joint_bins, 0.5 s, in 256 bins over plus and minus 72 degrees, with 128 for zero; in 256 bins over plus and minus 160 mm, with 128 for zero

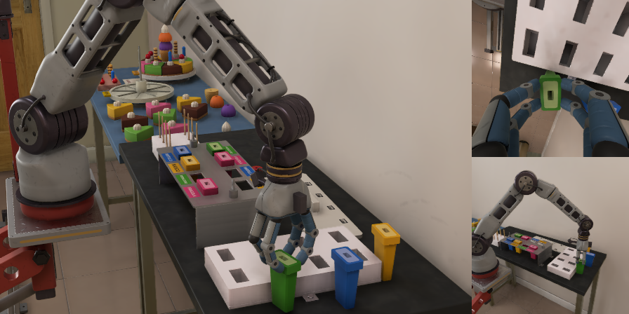R joints 54 36 94 0 49 -70, 633 -481 100, 0 -1 -100, 96 28 0, 28, tips 18 -22 146, 18 23 147, -18 23 146, -18 -22 147. Torso joints 413. Camera 223 -1509 698, 28 89 -35, 95 -31 -1

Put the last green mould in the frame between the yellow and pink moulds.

127 116 122 128 146 130 27 128 128 128 128 128 128 128 128 128 128 128 128 128
